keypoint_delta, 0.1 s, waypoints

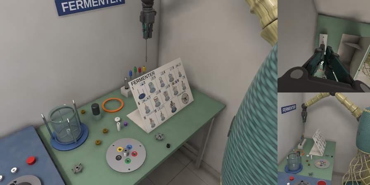R 48 417 1188, 0 100 1, 56 0 -83, 7. Base. Camera 784, -1 59 80, 100 2 0

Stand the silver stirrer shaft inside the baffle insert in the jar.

R431464422500501491501501510 B500500500
